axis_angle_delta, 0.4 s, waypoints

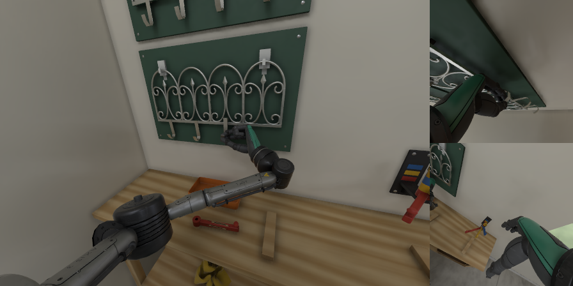R 420 -349 563, 0 0 -100, 100 0 0, 96, tips 15 -12 123, 21 106 124, 4 106 125, -13 107 122, -28 104 102. L 669 191 248, 10 99 2, -91 10 -41, 0, tips 14 -40 124, 23 -53 125, 7 -53 125, -10 -43 56, -22 -42 51. Base. Head 21 14. Camera 178 33 467, 84 34 -41, 34 -94 -7

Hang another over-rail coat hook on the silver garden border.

right position: 0.0 0.0 0.0
left position: 1.0 0.2 -0.4; rotation: -0.30 0.95 0.02 1.0; gripper: 0.0; thumb: 0.1 -1.4 -0.5; index: 0.0 0.5 -0.2; middle: -0.1 0.6 -0.3; ring: 0.0 0.1 0.0; little: 0.1 0.0 0.0
base: 0.0 0.0 0.0
head: 0.0 -0.1
